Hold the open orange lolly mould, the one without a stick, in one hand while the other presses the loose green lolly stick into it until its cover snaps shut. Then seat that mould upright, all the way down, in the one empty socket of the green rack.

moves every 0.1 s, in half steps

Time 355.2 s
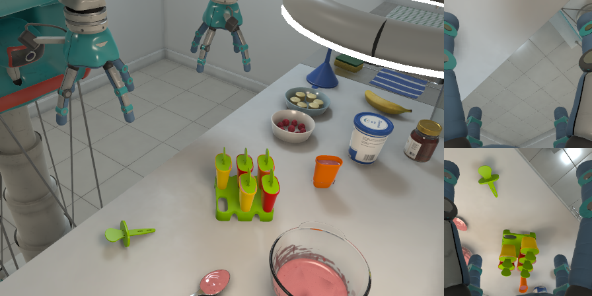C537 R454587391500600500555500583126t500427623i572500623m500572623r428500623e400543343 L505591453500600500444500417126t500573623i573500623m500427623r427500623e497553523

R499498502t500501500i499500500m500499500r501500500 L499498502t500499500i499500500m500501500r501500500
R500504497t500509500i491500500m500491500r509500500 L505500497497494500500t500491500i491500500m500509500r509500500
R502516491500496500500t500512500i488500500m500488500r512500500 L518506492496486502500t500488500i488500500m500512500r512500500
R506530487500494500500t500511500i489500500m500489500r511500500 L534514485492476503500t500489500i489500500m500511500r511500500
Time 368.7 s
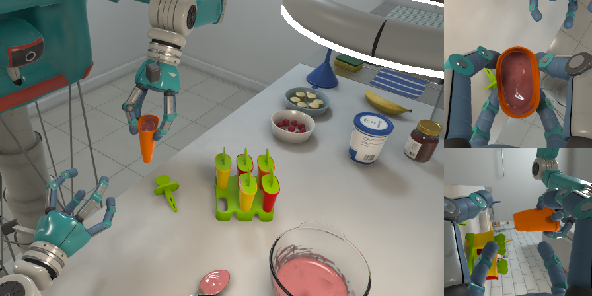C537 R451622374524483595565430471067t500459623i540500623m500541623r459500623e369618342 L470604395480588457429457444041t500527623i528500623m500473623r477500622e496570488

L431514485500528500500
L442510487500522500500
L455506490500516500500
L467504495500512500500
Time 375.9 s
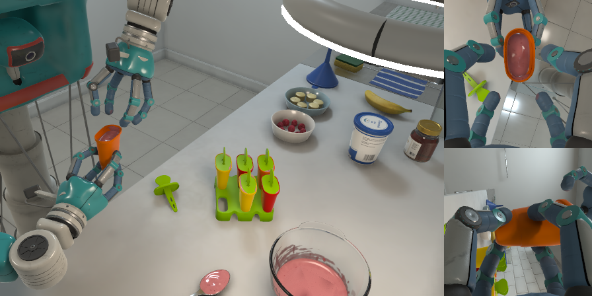C537 R455618390525486596568432472029t500483622i522500623m500525623r482500622e369620345 L459597397473587459421456458061t500538623i537500623m500463623r463500623e479514482

Le465468482
Le465470482
Le466474484
Le466476481
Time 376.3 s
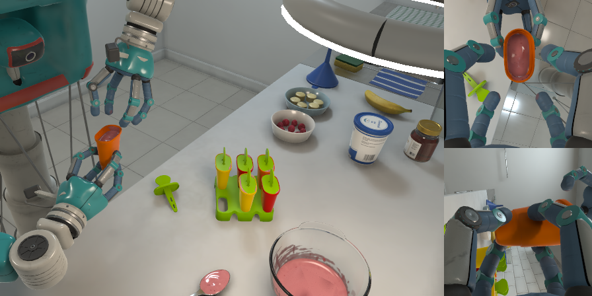C537 R455618390525486596568432472029t500483622i522500623m500525623r482500622e369620345 L459597397473587459421456457061t500538623i537500623m500463623r463500623e471508478

Le466478481
Le466480481
L500498506497496500500t500496501i496500500m500505500r504500501e471482488
L515500532491484498500t500495501i495500500e497482527
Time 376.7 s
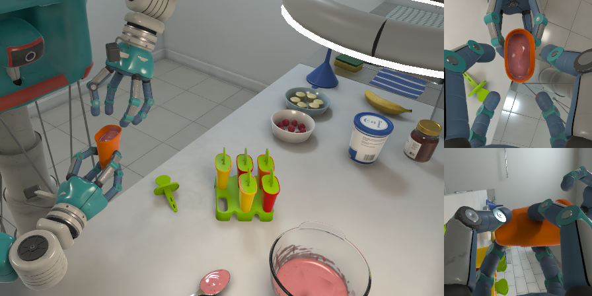C537 R455618390525486596568432472029t500483622i522500623m500525623r482500622e369620345 L459597397474587458421456457060t500537623i537500623m500463623r463500623e464503474

L531504562483468495500t500495500i495500500m500506500r505500500e524486566
L539512577478460494500t500494500i495500500m500506500r506500500
L536520574478460494500t500497499i497500499m500503499r504500499
L531536562480460493500t500493498i492500498m500508498r509500498
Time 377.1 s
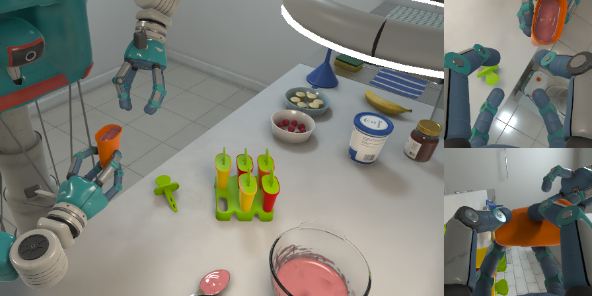C537 R455618390525486596568432472029t500483622i522500623m500525623r482500622e369620345 L467600411491580441433451444047t500530623i531500623m500470623r469500623e471502490

L526554552482460490500t500498499i498500499m500503499r502500499e561554540
L519570538484464488500t500495499i494500499m500507499r506500499e566576513
L513578525485468490500t500502501i501500501m500498501r498500501
L505580510488474492500t500502501
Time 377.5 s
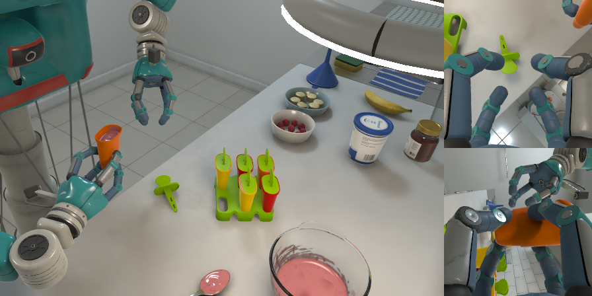C537 R455618390525486596568432472029t500483622i522500623m500525623r482500622e369620345 L472615420514572432446448434037t500526622i526500622m500475622r474500622e484518494

L500582503491476492500
L499582502492478491500
L499580502491480492500
L497566500492484493500
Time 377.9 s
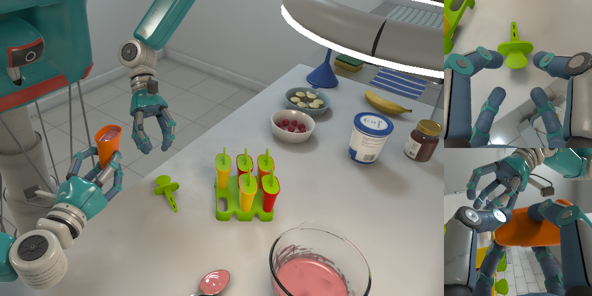C537 R455618390525486596568432472029t500483622i522500623m500525623r482500622e369620345 L473633420529567431455446429043t500528623i528500623m500472623r472500623e492540484

L497548500494488495500
L497524500
hold
hold
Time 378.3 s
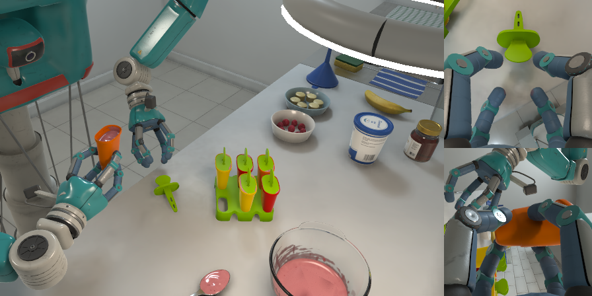C537 R455618390525486596568432472029t500483622i522500623m500525623r482500622e369620345 L472640420534564431457446428043t500528623i528500623m500472623r471500623e493549481

hold
hold
hold
hold
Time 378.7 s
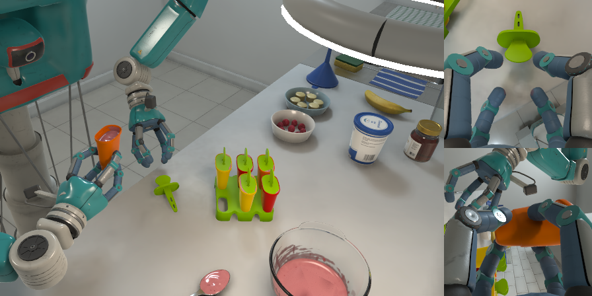C537 R455618390525486596568432472029t500483622i522500623m500525623r482500622e369620345 L472640420534564431457446428043t500528623i528500623m500472623r471500623e493549481

hold
hold
L505508488t500497500i497500500m500503500r503500500
L510520477t500498499i497500499m500504499r503500499
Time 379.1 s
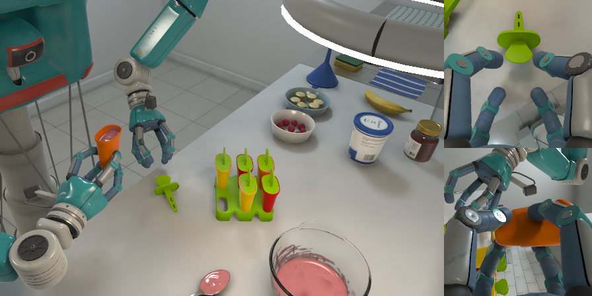C537 R455618390525486596568432472029t500483622i522500623m500525623r482500622e369620345 L473641419534564431457446428042t500528623i528500623m500472623r472500623e493549480

L511526472t500496499i495500499m500506499r505500499
L511524472t500496500i496500500m500505500r504500500
L510516477
L507510483t500497501i497500501m500503501r503500501
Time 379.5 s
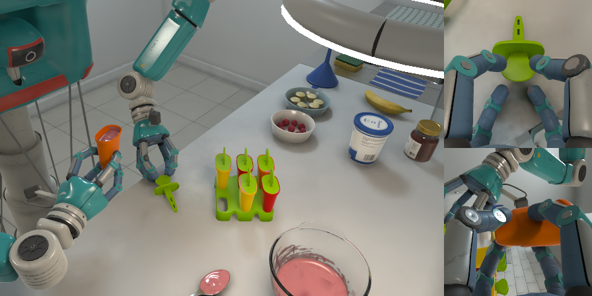C537 R455618390525486596568432472029t500483622i522500623m500525623r482500622e369620345 L476646413534564431457446428032t500523623i523500623m500478623r476500623e492554477

L506504487t500499500i498500500m500502500r502500500
L505502488t500497499i495500498m500505498r505500498
L502500491t500498499i498500499m500503499r502500499
Lt500497499i496500499m500505499r504500499
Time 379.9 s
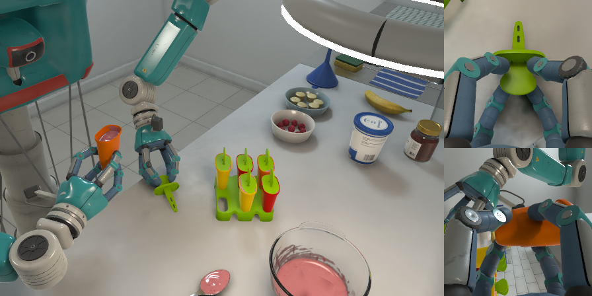C537 R455618390525486596568432472029t500483622i522500623m500525623r482500622e369620345 L477647410534564431457446428026t500521622i520500622m500481622r480500622e491554476

Lm500503499
Lt500499501i500500501m500501501r500500501
Lt500498501i498500501m500502501r502500501
L499496502t500497501i498500501r502500501
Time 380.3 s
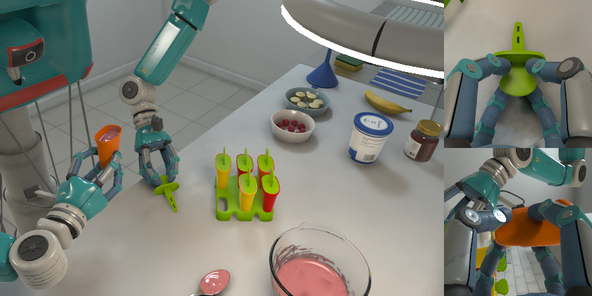C537 R455618390525486596568432472029t500483622i522500623m500525623r482500622e369620345 L477647410534564431457446428022t500519623i518500622m500484623r481500623e491554475

Lt500496501i496500501m500504501r504500501
Lt500495500i496500500m500504500r504500500
Lt500495500i495500500m500505500r505500500
Lt500494500i495500500m500506500r505500500
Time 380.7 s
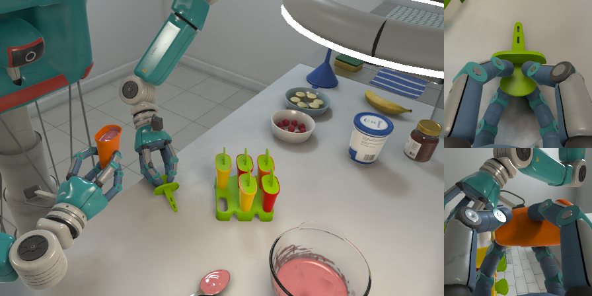C537 R455618390525486596568432472029t500483622i522500623m500525623r482500622e369620345 L477647410534564431457446428012t500513623i514500623m500488623r486500623e491554476

Lt500495500i495500500m500505500r505500500
Lt500499500i495500500m500502500r505500500
Li499500499m500500499
Lt500495497i494500496m500508496r505500497
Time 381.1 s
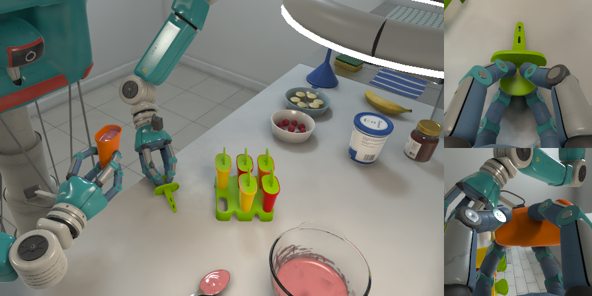C537 R455618390525486596568432472029t500483622i522500623m500525623r482500622e369620345 L477647410534564431457446428009t500511624i512500624m500489624r489500624e491554476

Lt500494497
hold
L497492500m500506497
L498488499
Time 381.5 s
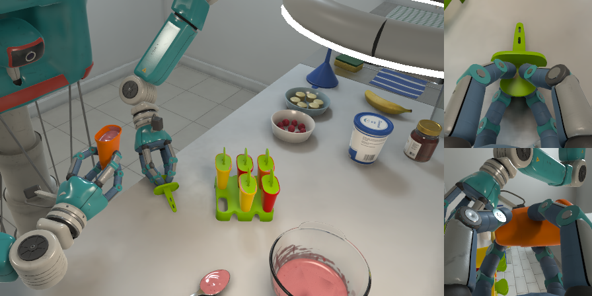C537 R455618390525486596568432472029t500483622i522500623m500525623r482500622e369620345 L477647410534564431457446428006t500510623i512500623m500491624r490500623e491554476

L501482496t500496498
L502478494
L504472490
L505468488
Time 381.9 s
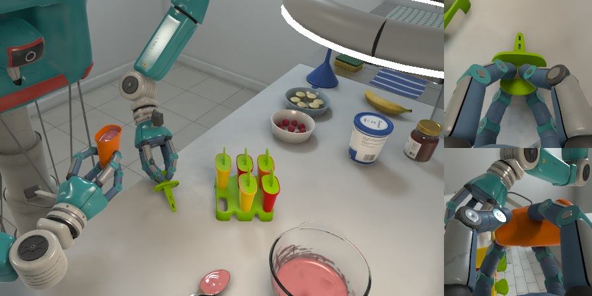C537 R455618390525486596568432472029t500483622i522500623m500525623r482500622e369620345 L478643408534564431457446428005t500510623i511500623m500491623r490500623e491550476

L505460488
L505454491
L501450496
L498450499
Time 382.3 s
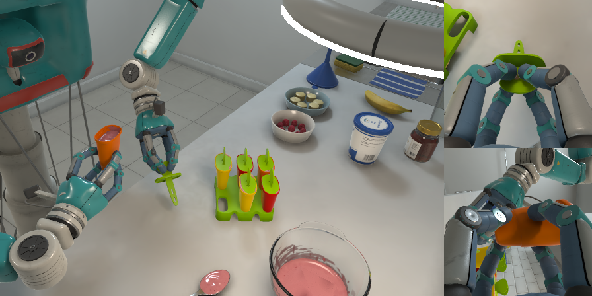C537 R455618390525486596568432472029t500483622i522500623m500525623r482500622e369620345 L479634406534564431457446428005t500510623i511500622m500492623r490500622e490542477

L499452502
L499458502
L499474502
hold
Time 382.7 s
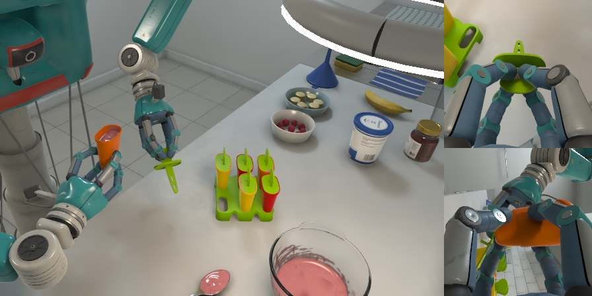C537 R455618390525486596568432472029t500483622i522500623m500525623r482500622e369620345 L479626406534564431457446428005t500510623i511500622m500492623r490500622e488534479

hold
hold
hold
hold
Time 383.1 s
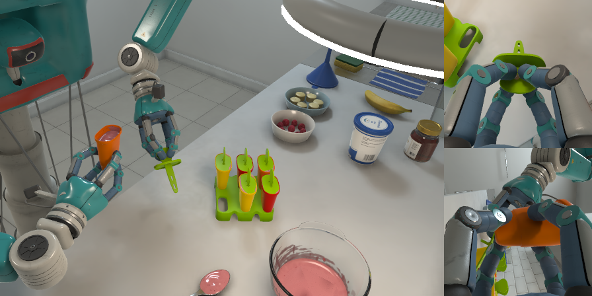C537 R455618390525486596568432472029t500483622i522500623m500525623r482500622e369620345 L479626406534564431457446428005t500510623i511500622m500492623r490500622e488534479

hold
hold
hold
Lt500496498i495501498m501504498r503501498
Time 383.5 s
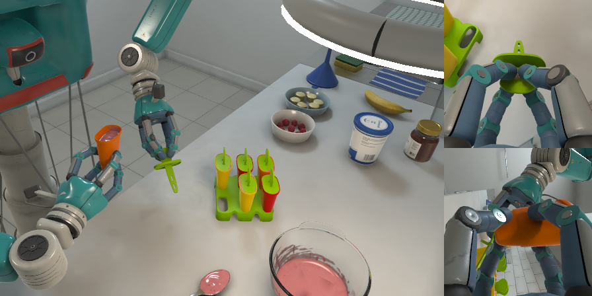C537 R455618390525486596568432472029t500483622i522500623m500525623r482500622e369620345 L479626406534564431457446428005t500510623i511500622m500492623r490500622e488534479

hold
L496480499504496501500t500492496i490501495m501509495r509501495
L491452495513488506500t500488493i483501490m501517490r516501491
L485428490519480512500t500485490i479501486m501521486r520501487
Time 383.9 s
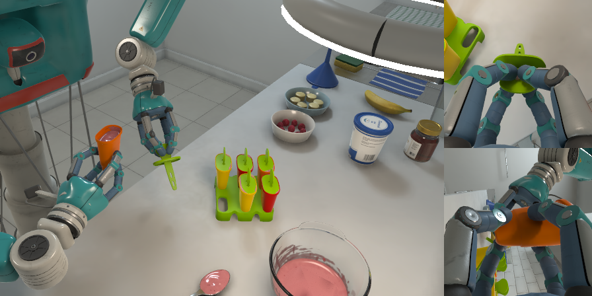C537 R455618390525486596568432472029t500483622i522500623m500525623r482500622e369620345 L479622406535568436461448424002t500508622i509500622m500492622r491500622e484528477

L484414488524474515500t500485491i480501487m501521487r519501488
L484412491525474517500i480501487m501520487r518501488e376374471
L485422492521478516500t500485491i479501486m501522486r520501487e378398475
L488432492515480513500t500486491i480501487m501520486r518501488e407432490
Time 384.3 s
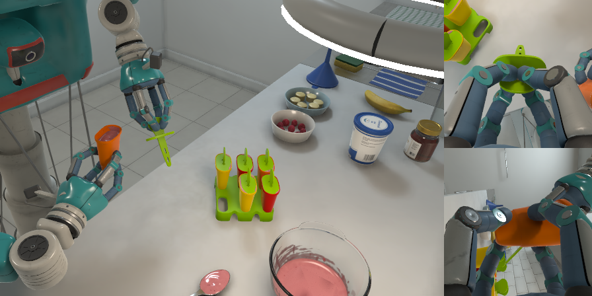C537 R455618390525486596568432472029t500483622i522500623m500525623r482500622e369620345 L476605404537581455481459411001t500508622i509500622m500493622r492500621e461503472

L491438492514482512500i480501487m501520486r518501488e454462507
L491436492514480515500i480501487m501520486r518501488e503488524
L487420491518474522500i480501487m501520486r518501488e541508536
L480410490524468527500i480501487m501520486r518501488
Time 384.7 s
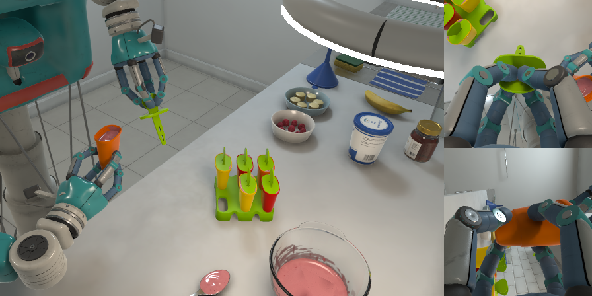C537 R455618390525486596568432472029t500483622i522500623m500525623r482500622e369620345 L474590402533589470500468405001t500508622i509500622m500493622r492500621e459499476

L475412486525468532500i480501486m501520486r518501488
L469426481522468533500i480501486m501521486r519501488
L465450480519466533500i480501486m501521486r519501488e510530464
L460470476518466534500i480501487m501520487r518501489e520544456
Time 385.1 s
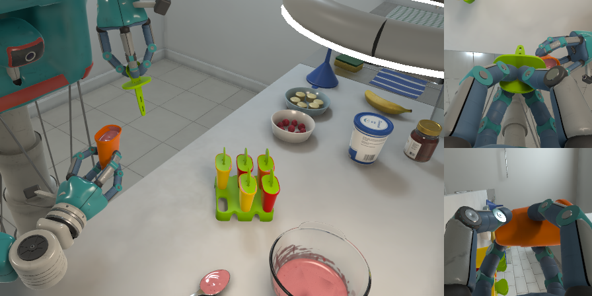C537 R455618390525486596568432472029t500483622i522500623m500525623r482500622e369620345 L467575398515599491529487405001t500508622i509500622m500493622r492500621e463503473

L459492471515468534500i480501486m501521486r519501488e524556452
L461508471512470532500i480501486m502520486r518501488e521558455
L466512478509476526500i480501486m502520486r518501488
L475506486505484518500i480501486m502520486r518501488
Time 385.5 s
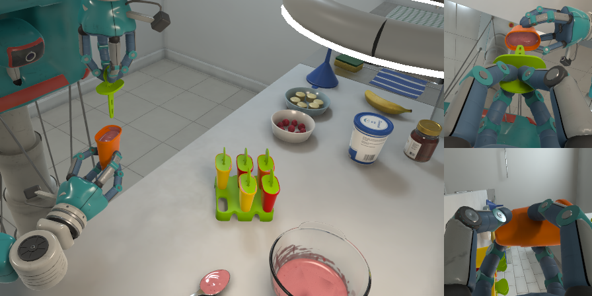C537 R455618390525486596568432472029t500483622i522500623m500525623r482500622e369620345 L458576392492600502550506414001t500508622i509500622m500493622r492500622e467515464

L487502494501492508500i480501486m502520486r518501488
Li480501486m502520486r518501488
L499498502500500500500i480501486m502520486r518501488
Li480501487m502520487r518501489
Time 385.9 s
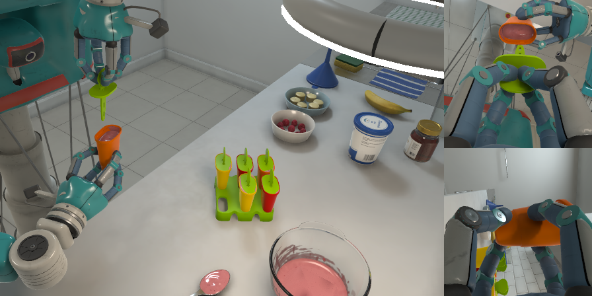C537 R455618390525486596568432472029t500483622i522500623m500525623r482500622e369620345 L457576391488599502553508415001t500508622i509500622m500493622r492500622e467516463

Li480501487m502520487r518501489
Li480501486m502520486r518501488
Li480501486m502520486r518501488
Li480501486m502520486r518501488
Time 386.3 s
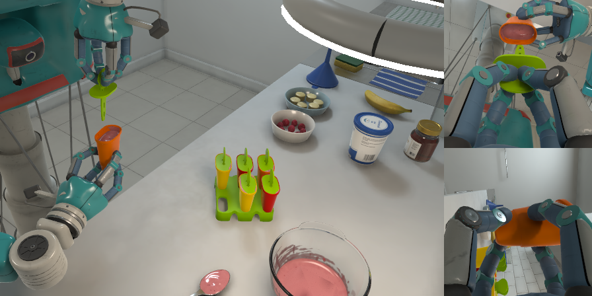C537 R455618390525486596568432472029t500483622i522500623m500525623r482500622e369620345 L457576391488599502553509415001t500508622i509500622m500493622r492500622e467516462

Li480501486m502520486r518501488
Lt501486491i480501486m502520486r518501488
Lt501486491i480501487m502520487r518501489
L497500503500500497500t501486491i480501487m502520487r518501489
